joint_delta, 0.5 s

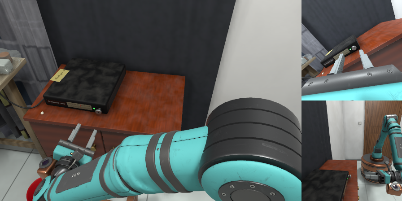R joints 8 38 99 -94 87 -23, 857 -334 704, -5 -100 0, -94 4 -34, 46. Camera 566 134 1337, 11 -71 -69, -99 -15 0

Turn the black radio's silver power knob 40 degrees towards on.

R498499500502502499500
